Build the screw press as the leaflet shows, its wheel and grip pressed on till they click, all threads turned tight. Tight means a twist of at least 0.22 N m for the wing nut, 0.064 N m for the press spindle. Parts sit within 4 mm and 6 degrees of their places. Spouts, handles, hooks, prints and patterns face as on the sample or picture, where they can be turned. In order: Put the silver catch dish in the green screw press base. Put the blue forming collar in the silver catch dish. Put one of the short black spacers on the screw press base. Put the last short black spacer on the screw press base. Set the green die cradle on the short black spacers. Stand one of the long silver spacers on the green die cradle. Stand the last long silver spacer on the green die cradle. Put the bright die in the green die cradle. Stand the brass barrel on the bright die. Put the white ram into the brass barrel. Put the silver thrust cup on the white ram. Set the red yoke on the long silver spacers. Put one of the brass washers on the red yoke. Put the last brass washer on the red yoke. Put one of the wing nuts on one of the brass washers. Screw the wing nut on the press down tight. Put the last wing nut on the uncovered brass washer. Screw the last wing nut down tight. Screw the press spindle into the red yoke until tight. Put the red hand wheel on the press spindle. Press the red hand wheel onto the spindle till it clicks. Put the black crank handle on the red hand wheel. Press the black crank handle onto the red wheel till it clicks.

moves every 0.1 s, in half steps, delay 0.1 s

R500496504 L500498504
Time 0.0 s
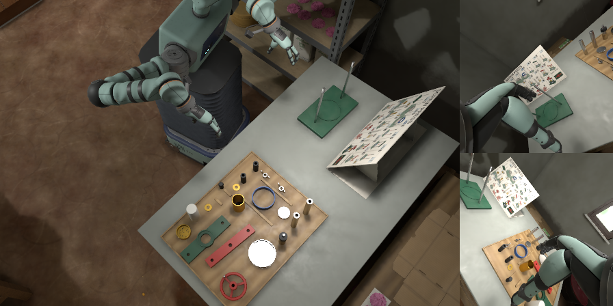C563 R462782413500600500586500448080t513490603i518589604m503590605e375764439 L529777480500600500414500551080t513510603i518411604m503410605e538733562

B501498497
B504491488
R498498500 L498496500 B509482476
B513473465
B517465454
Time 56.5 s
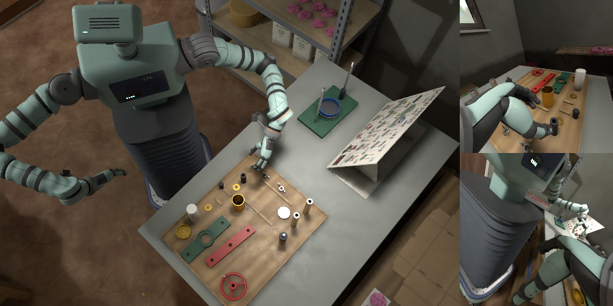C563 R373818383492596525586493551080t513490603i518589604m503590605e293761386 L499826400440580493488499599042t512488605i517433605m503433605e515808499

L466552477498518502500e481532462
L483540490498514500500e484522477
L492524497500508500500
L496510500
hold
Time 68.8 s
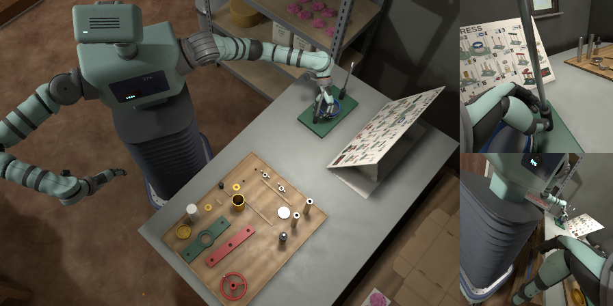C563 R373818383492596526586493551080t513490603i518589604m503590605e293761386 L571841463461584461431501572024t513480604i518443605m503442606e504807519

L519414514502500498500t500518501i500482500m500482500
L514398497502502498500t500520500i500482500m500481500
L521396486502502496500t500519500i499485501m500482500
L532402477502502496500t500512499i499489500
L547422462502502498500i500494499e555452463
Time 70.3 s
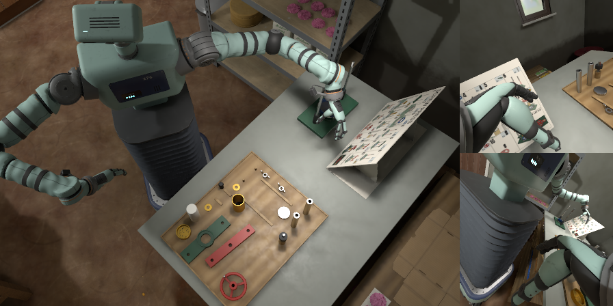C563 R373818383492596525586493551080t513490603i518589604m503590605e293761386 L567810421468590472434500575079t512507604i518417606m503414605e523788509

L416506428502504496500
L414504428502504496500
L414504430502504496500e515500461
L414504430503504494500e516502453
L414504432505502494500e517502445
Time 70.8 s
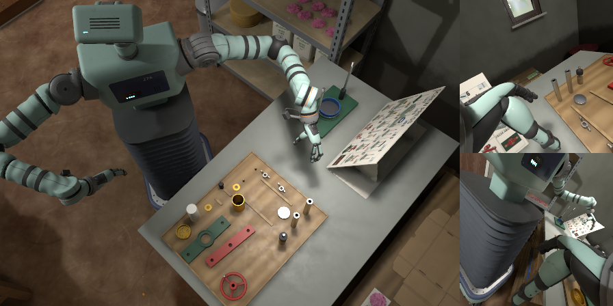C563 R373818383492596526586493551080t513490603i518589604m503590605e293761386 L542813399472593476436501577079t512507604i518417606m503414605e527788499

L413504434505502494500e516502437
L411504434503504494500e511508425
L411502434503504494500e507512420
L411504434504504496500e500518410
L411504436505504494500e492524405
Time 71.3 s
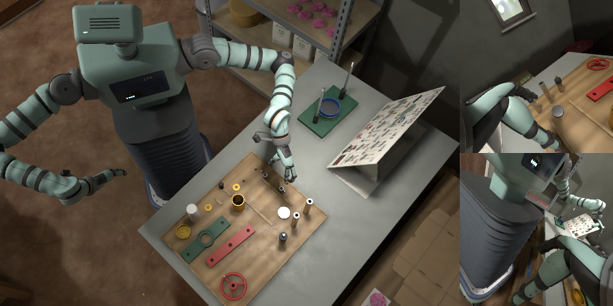C563 R373818383492596525586493551080t513490603i518589604m503590605e293761386 L519815380477596481438500578079t512507604i518417606m503414605e530790478

L411502438505504494500e485526400
L411502438505504494500e477526400
L411502440505504494500e467524399
L409502442505504492500
L409504442505504492500
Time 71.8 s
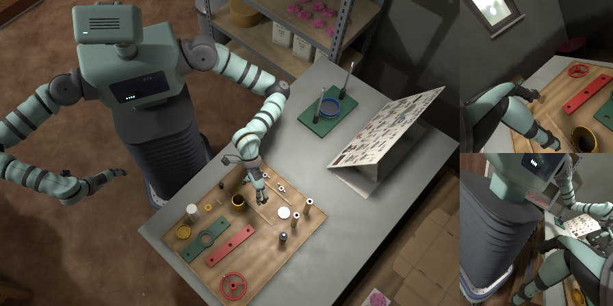C563 R373818383492596526586493551080t513490603i518589604m503590605e293761386 L497816365482598487440500580079t512507604i518417606m503414605e525795456

L411506442505504492500
L411510444505504492500
L410518446505504492500
L412528448505504492500
L420542451505506492500
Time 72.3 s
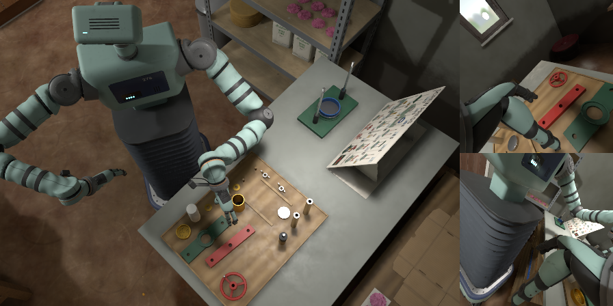C563 R373818383492596526586493551080t513490603i518589604m503590605e293761386 L472821348490599493443500582079t512507604i518417606m503414605e509799431

L428556456505504492500
L441570465505504492500
L456578474505504492500
L475574486503504494500
L490562495502504496500
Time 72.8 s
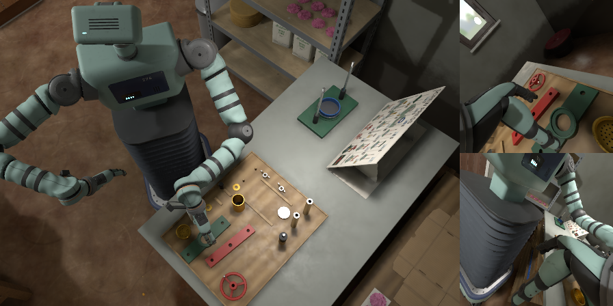C563 R372818383493596526586493551080t513490603i518589604m503590605e293761386 L455841338499600499447500585079t512507604i518417606m503414605e489802418

L498544500502502498500
L500524502500500498500
L502510502
hold
hold
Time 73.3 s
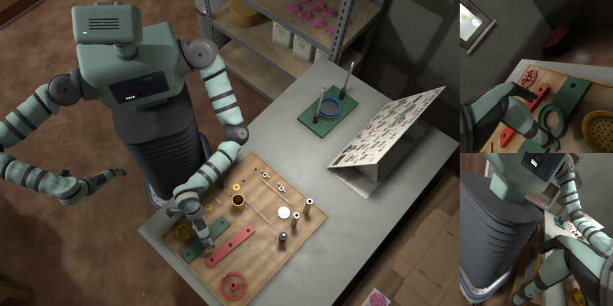C563 R372818383493596526586493551080t513490603i518589604m503590605e293761386 L455848337500600500448500585079t512507604i518417606m503414605e487804418

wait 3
L504498504
Le506492497
hold
hold
L502496502
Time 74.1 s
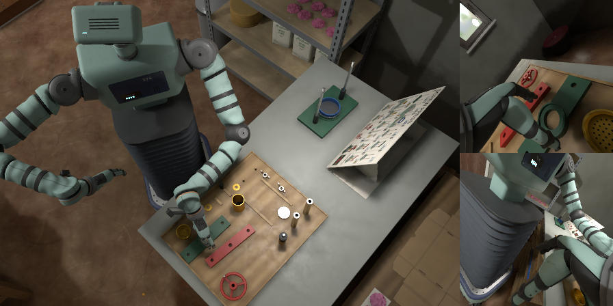C563 R372818383493596526586493551080t513490603i518589604m503590605e293761386 L455848337500600500448500585079t512507604i518417606m503414605e488803418

L502498502t500497500i500498499m500503500
L502506502t500496501i500497499m500501500
L500516502t500491502i500501500m500502500
L500530502t500499500i500500499m500501500
L500538504t500496500i500498499m500502500
L502530504t500492501i500499500m500504500
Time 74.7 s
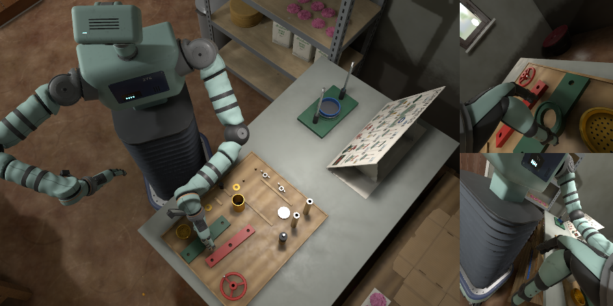C563 R372818383493596526586493551080t513490603i518589604m503590605e293761386 L455854337500600500448500585070t513501605i517421607m503416605e486805419

L502516502t500502499i500494498m500501500
L500506502i500497498
L500500502t500507499i500500499
Lt500504500i500500499m500499500
Lt500501500i501497497
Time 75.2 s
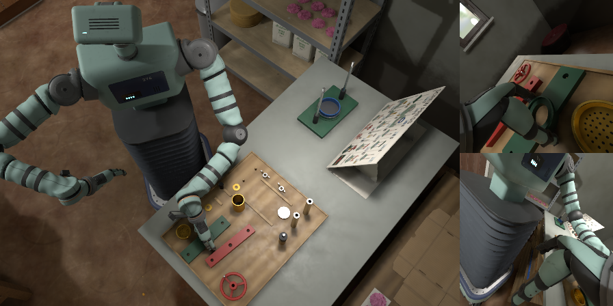C563 R372818383493596526586493551080t513490603i518589604m503590605e293761386 L455858337500600500448500585071t513503604i517419607m503418605e485805419

Li501498498
Lt500498500i501494498m500503500
Lt500496500i500501499m500505500
Lt500495500i500505500
Li500506500m500505500
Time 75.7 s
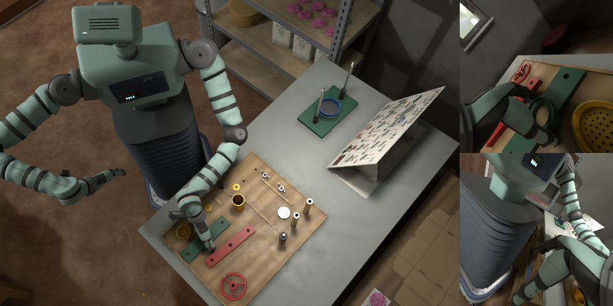C563 R372818383493596526586493551080t513490603i518589604m503590605e293761386 L455858337500600500448500585072t513503605i518416605m503420605e486805419

Lt500496500i500506500m500505500
Lt500501500i500506500m500505500
Li500506500m500505500
Li500506500m501500500
Lt500490501m500501500
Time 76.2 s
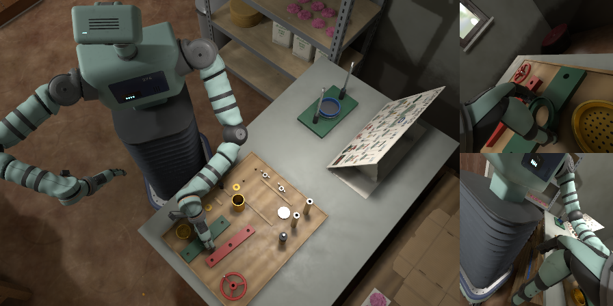C563 R372818383493596526586493551080t513490603i518589604m503590605e293761386 L455858337500600500448500585062t513501605i518426605m503426605e486805419

Lt501480500i499508500m500503499
Lt501473499i499513500m500507499
L502490502
L502480502t501477498i500515499m500508499
L502460502
L502440504
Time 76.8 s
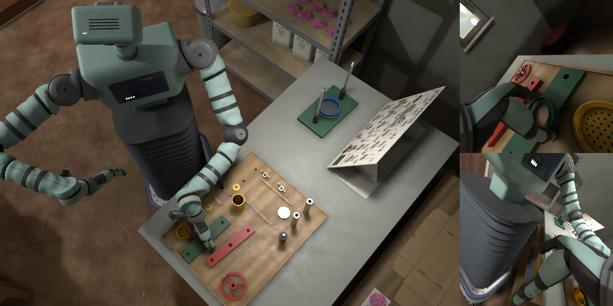C563 R372818383493596526586493551080t513490603i518589604m503590605e293761386 L455856337500600500448500585058t513497605i518427606m503426605e486805419

L507414509
L515396511e527472492
L526394520e536470497
L540398530502500500500
L555408539
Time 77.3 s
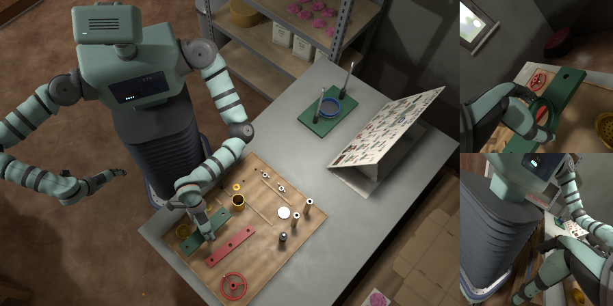C563 R372818383493596526586493551080t513490603i518589604m503590605e293761386 L459832340500600500448500585058t513497605i519427605m503427605e495799419

L566422548
L577438557
L583452561
L587466564e571484564
L589476566e568482572
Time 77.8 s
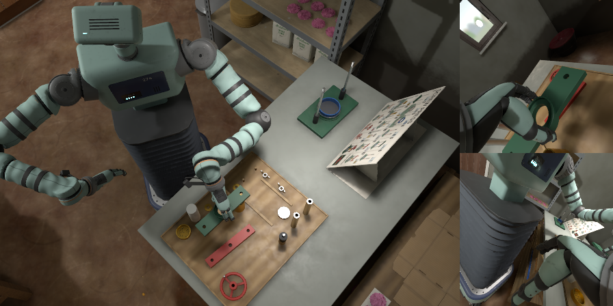C563 R373818383493596526586493551080t513490603i518589604m503590605e293761386 L476816353500600500448500585058t513497605i519427605m503427605e508797429

L590484568e563484582
L590486568
L588486568
L586484570
L586482570
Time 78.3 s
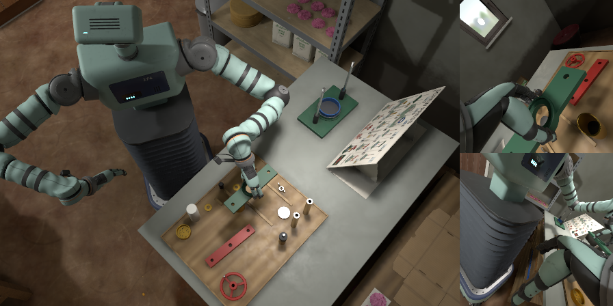C563 R373818383493596526586493551080t513490603i518589604m503590605e293761386 L503811372500600500448500585058t513497605i519427605m503427605e527790457

L584480570
L582476569e520472594
L582472571e510474589
L580470571e505474585
L576468573e499478582
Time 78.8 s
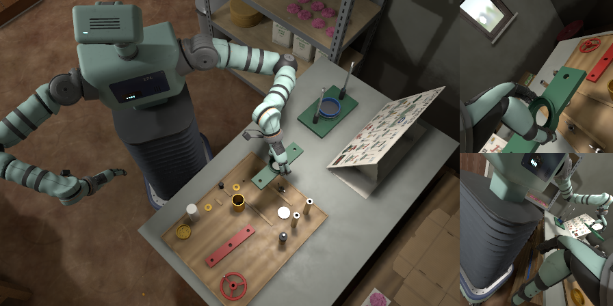C563 R373818383493596526586493551080t513490603i518589604m503590605e293761386 L526806391500600500448500585058t513497605i519427605m503426605e532782484

L574464575e492488572
L572460575
L569462578
L565466582i498515498m502508499
L563468586e480518544
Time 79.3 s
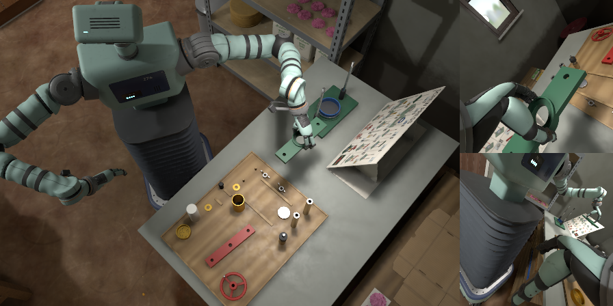C563 R373818383492596526586493551080t513490603i518589604m503590605e293761386 L547797412500600500448500586058t513497605i519427605m503426605e528781502

L563470588
L560472590
L556474593
L554478595
L552482597
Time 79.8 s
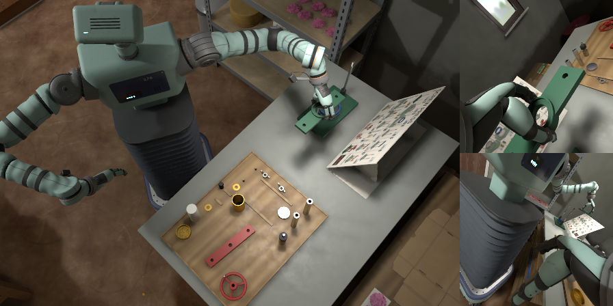C563 R373818383492596526586493551080t513490603i518589604m503590605e293761386 L562791433500600500448500586058t513498605i518427605m504427605e524784511

L550484597e484510521
L550486599
L548492597
L544498592502498500500
L536508575
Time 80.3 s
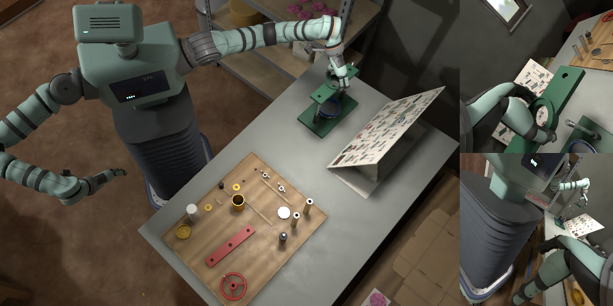C563 R373818383492596526586493551080t513490603i518589604m503590605e293761386 L578787462500600500448500585058t513498605i518427605m504427605e519785518

L527518559
L515520537
L506516519t502477498i499514499m500508499
L501506508
hold
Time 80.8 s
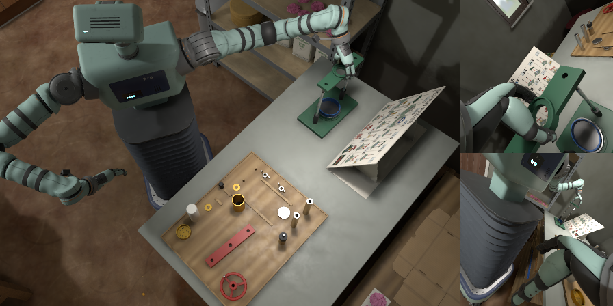C563 R373818383492596526586493551080t513490603i518589604m503590605e293761386 L584792473500600500448500585058t513498605i518427605m504427605e518787519

hold
hold
hold
L494494501
L492494499
hold
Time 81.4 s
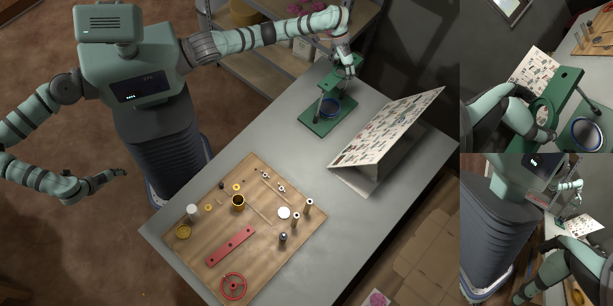C563 R373818383492596526586493551080t513490603i518589604m503590605e293761386 L583792473500600500447500585058t514498605i518427605m504427605e518787519

L496494502
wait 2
L496496502500502498500
L496500502500502496500
L496500502503502494500
L494500501t500477498e499512494
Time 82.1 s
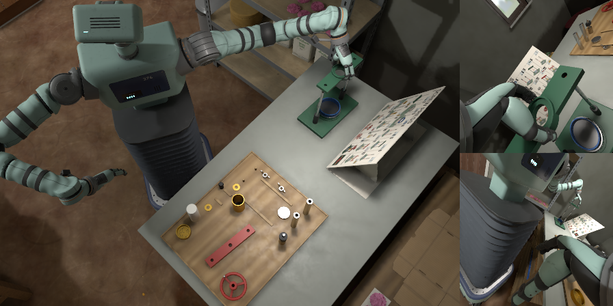C563 R373818383492596526586493551080t513490603i518589604m503590605e293761386 L583793473502600501448500586058t514498605i518427605m504427605e517789519

L496500502500502498500
L498500502
L498498502
L498498500
L496498502
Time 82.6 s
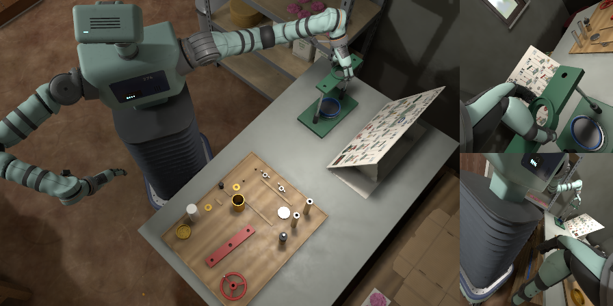C563 R373818383492596526586493551080t513490603i518589604m503590605e293761386 L583795473503600501449500586058t513498605i518427605m504427605e517791518

L494498503
L496498504
L498498502
L498498500
hold
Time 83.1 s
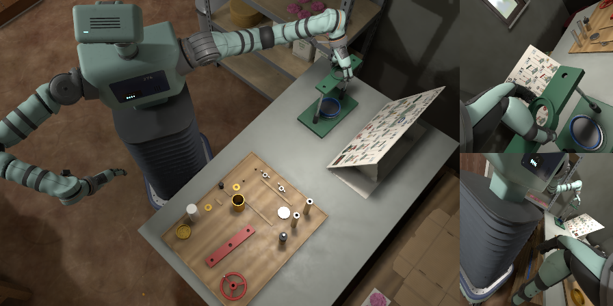C563 R373818383492596526586493551080t513490603i518589604m503590605e293761386 L583796474503600501449500586058t513498605i518427605m504427605e516792518

hold
hold
L496504502500500498500
L496514502t499477498
L496514500500500498500
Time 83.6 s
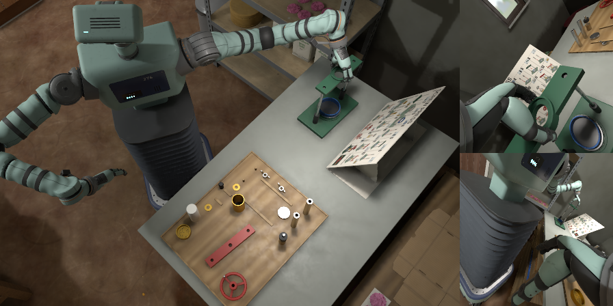C563 R373818383492596526586493551080t513490603i518589604m503590605e293761386 L583797474504600501449501586058t513498605i518427605m504427605e516793518

L498510500
L498504500
L498500502
L496498504
L494496505
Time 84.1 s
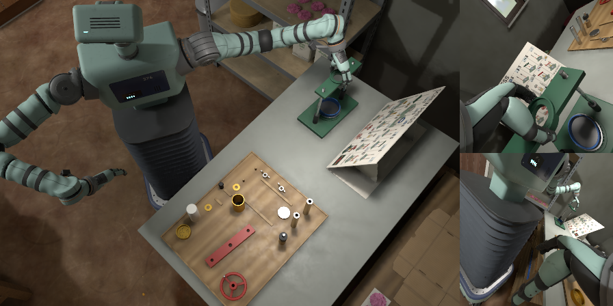C563 R373818383492596526586493551080t513490603i518589604m503590605e293761386 L583801473504600502449501586058t513498604i518427605m504427605e514796517

hold
L496496502
L498498502
L498498500
hold
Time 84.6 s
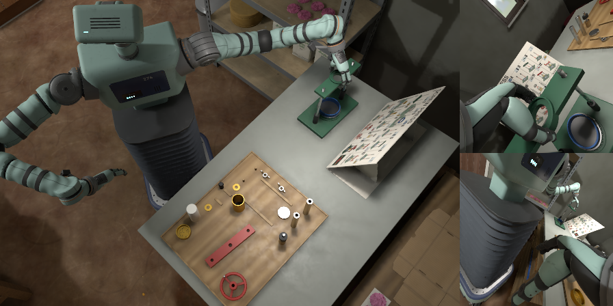C563 R373818383492596526586493551080t513490603i518589604m503590605e293761386 L583802474504600502449501586058t512497604i517427605m504427605e514796517

hold
hold
L498504502
L498518502
L498538502
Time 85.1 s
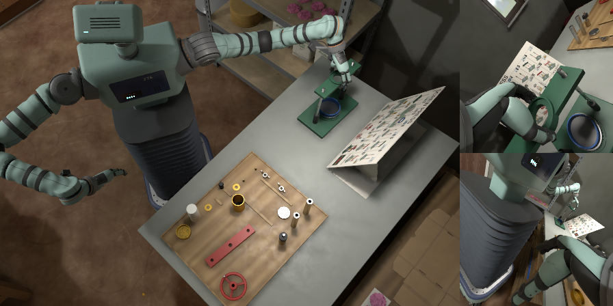C563 R373818383492596526586493551080t513490603i518589604m503590605e293761386 L583803474504600502449501586058t512497604i518427605m504427605e513798517

L498554502e482542480
L496564502
L498572502
L500570502
L498570502
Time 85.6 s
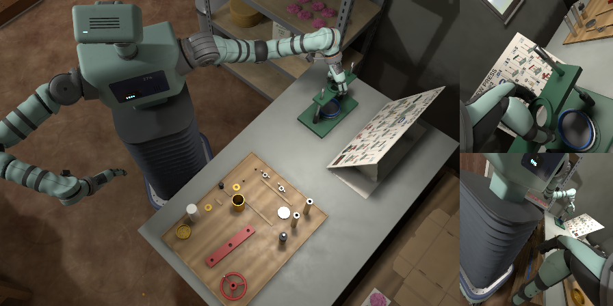C563 R373818383492596526586493551080t513490603i518589604m503590605e293761386 L583821473504600501449501586058t512498604i518427605m504427605e508808512

L498566502e480536476
L498558502e482532476
L498546502e485522483
L498528502
L498520502
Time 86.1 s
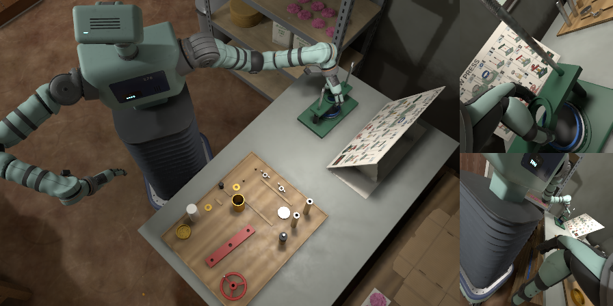C563 R373818383492596526586493551080t513490603i518589604m503590605e293761386 L583836473504600501449501586058t512498604i518427605m504427605e504815507

L500510502t501477499
hold
hold
hold
hold
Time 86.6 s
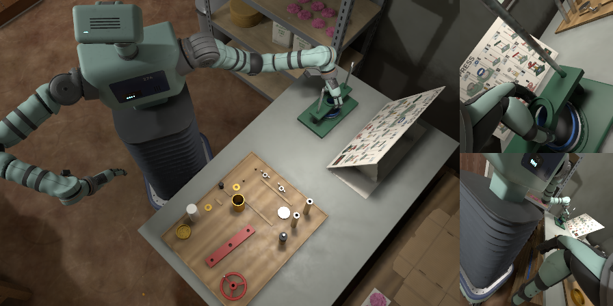C563 R373818383492596526586493551080t513490603i518589604m503590605e293761386 L583840474504600502449501586058t512498605i518427605m504427605e503816506

Lt501488500i500507500m500504500
Lt500500499i500501500m500501500
Lt500501500i500499500m500499500
L496490502t500501500i500498500m500498500
L496480502t500501501i500498500m500497500
L498466502t500502500i500497500m500497500
L498442500t500507500i500491500m500492500
